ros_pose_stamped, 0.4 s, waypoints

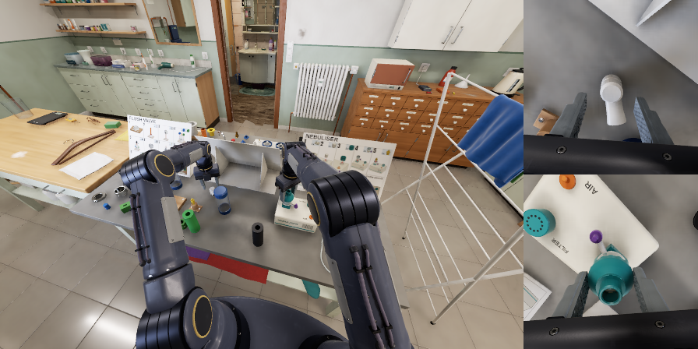R 542 33 141, 0 -1 -100, -76 65 -1, 50. L 578 421 62, 0 0 -100, 48 -88 0, 54. Base. Head 14 43. Camera 54 22 708, 71 18 -68, 25 -97 0
right_pose: {position: {x: 0.5416, y: 0.0329, z: 0.1415}, orientation: {x: 0.417, y: -0.909, z: 0.003, w: 0.001}}
right_gripper: {position: 0.0500}
left_pose: {position: {x: 0.5779, y: 0.4206, z: 0.0620}, orientation: {x: -0.969, y: -0.248, z: 0.000, w: 0.000}}
left_gripper: {position: 0.0544}
base: {forward: 0.0000, left: 0.0000, turn_left: 0.000}
head: {pan: 0.249, tilt: 0.751}

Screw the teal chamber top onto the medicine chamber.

right_pose: {position: {x: 0.5421, y: 0.0326, z: 0.1416}, orientation: {x: 0.346, y: -0.938, z: 0.004, w: 0.002}}
right_gripper: {position: 0.0404}
left_pose: {position: {x: 0.5780, y: 0.4208, z: 0.0620}, orientation: {x: -0.969, y: -0.248, z: 0.001, w: 0.000}}
base: {forward: 0.0001, left: 0.0000, turn_left: 0.000}
